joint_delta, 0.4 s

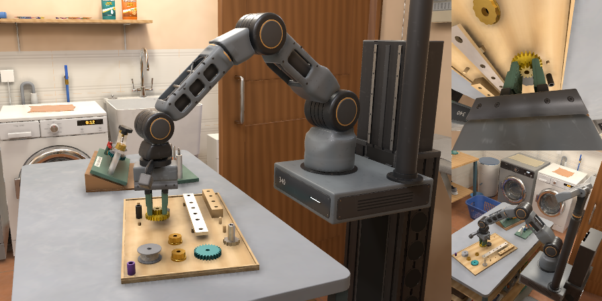R joints -9 44 87 0 49 -67, 575 79 59, 0 0 -100, 97 -26 0, 22. Torso joints 537. Base. Camera 804 1060 439, -36 -90 -24, -93 38 0

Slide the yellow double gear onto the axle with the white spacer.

R597413595500495395478
